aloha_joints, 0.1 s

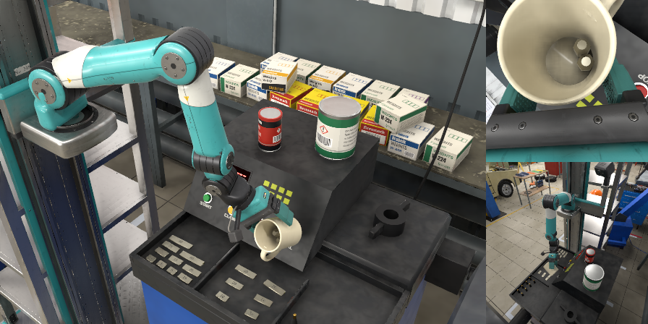R joints -14 65 112 -15 -40 75, 716 79 168, 61 36 -71, -67 -25 -70, 76. Torso joints 902. Camera 1184 -689 1021, -48 65 -59, 81 59 -1
[-0.241, 1.135, 1.949, -0.263, -0.690, 1.313, 0.81, 0.902]

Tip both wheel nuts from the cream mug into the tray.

[-0.270, 1.162, 1.848, -0.165, -0.637, 1.764, 0.70, 0.902]
